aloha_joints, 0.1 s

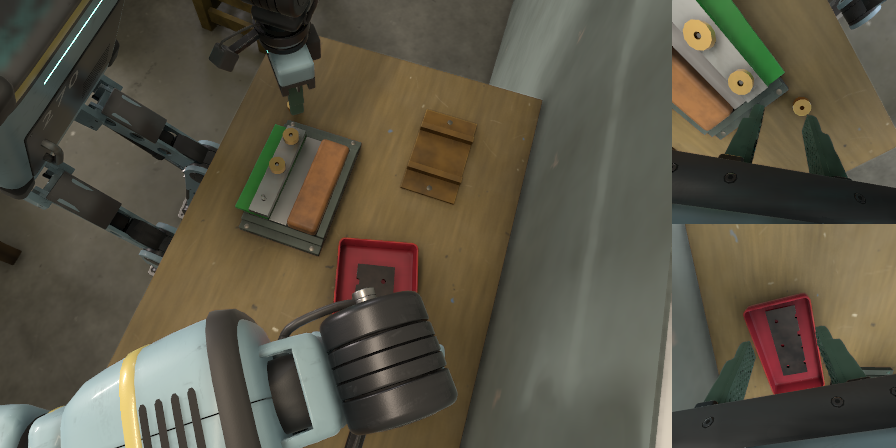R joints 142 34 -102 72 -75 93 -67, 622 -252 160, 1 0 -100, -97 -24 -1, 63. L joints 135 33 -96 125 99 -84 -50, 390 99 81, -1 -1 -100, -63 78 0, 40. Torso joints 311. Base. Camera 597 -279 663, -12 32 -94, 94 33 0
[2.363, 0.570, -1.683, 2.185, 1.724, -1.466, -0.865, 0.37, 2.477, 0.595, -1.784, 1.263, -1.310, 1.621, -1.165, 0.57, 0.311, 0.000, 0.000, 0.000]

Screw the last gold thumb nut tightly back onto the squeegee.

[2.364, 0.631, -1.732, 2.242, 1.691, -1.432, -0.462, 0.37, 2.475, 0.595, -1.785, 1.263, -1.311, 1.620, -1.165, 0.57, 0.311, 0.000, 0.000, 0.000]
